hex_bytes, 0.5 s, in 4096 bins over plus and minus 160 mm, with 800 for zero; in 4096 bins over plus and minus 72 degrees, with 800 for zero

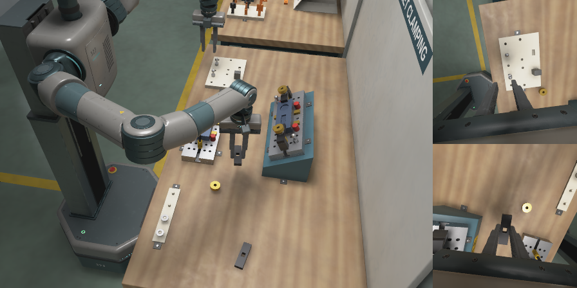R 81 970 885, 0 100 0, -100 0 3, 26. L -24 931 1471, 0 100 -1, 99 0 -17, 37. Base. Camera 1936, 1 72 69, 100 -1 0

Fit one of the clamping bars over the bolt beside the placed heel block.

26C9ED7947FA800858FFF89A7DB897800800800B50800800800
